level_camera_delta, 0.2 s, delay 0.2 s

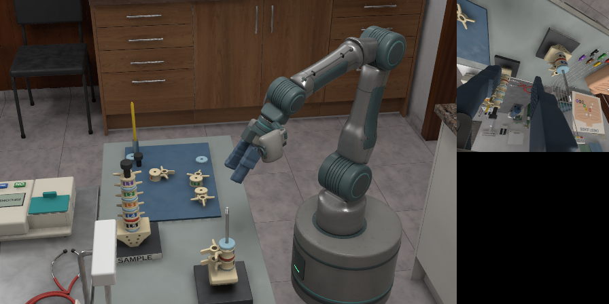R 27 925 1367, -49 84 -22, 25 -10 -96, 56. Base. Camera 2044, 0 53 85, 100 0 0

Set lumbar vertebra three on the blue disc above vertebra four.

R467514545502536499500 B500500500
